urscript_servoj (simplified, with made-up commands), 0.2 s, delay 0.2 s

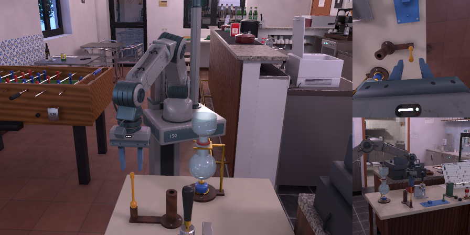R joints 25 49 -17 63 14 70 -16, 594 -366 998, 0 0 -100, -43 -90 1, 40. Torso joints 536. Base. Camera 1400 -547 1449, -87 35 -34, 37 93 1
servoj([0.4443, 0.8545, -0.3028, 1.1018, 0.2364, 1.2178, -0.2875])
rq_move(163)
set_torso([0.536])
set_base([0.000, 0.000, 0.0000])

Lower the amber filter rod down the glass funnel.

servoj([0.4372, 0.8776, -0.3097, 1.1488, 0.2576, 1.1458, -0.3125])
set_torso([0.534])
set_base([0.000, 0.000, 0.0004])
